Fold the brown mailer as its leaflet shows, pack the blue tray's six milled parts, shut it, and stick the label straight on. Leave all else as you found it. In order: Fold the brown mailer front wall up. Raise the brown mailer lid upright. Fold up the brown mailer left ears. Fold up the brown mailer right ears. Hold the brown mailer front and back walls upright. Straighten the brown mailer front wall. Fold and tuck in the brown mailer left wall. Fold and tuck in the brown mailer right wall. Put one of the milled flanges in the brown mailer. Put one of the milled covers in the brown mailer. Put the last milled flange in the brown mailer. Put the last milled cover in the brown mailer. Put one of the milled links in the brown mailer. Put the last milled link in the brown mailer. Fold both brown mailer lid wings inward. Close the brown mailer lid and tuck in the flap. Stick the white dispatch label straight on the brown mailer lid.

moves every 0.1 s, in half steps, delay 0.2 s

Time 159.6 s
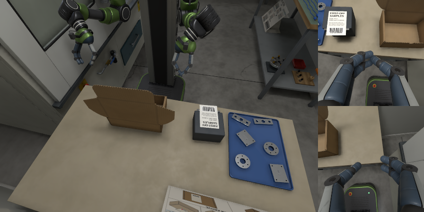C555 R400627411487582444403501524044t500469645i512530647m488530647e434616513 L519627383486582444403500524000t500506645i512497646m488498645e535616488

R501500502
hold
B500501500
B502507500
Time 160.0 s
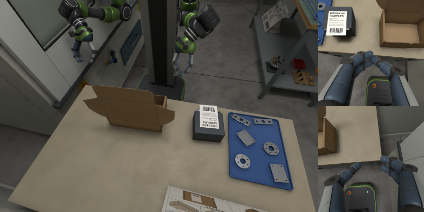C555 R400627412486582444403500524044t500469645i512530647m488530647e435616513 L519627383486582444403500524000t500506645i512497646m488498645e535616488

B505517500
B508527500
B511536500
B514545499
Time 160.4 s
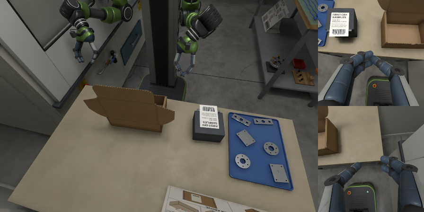C555 R403627410487582444403501524044t500469645i512530647m488530647e438616511 L522627381486582444403501524000t500506645i512497646m488498645e538616486

B516552499
B517557500
B517560500
B518563499
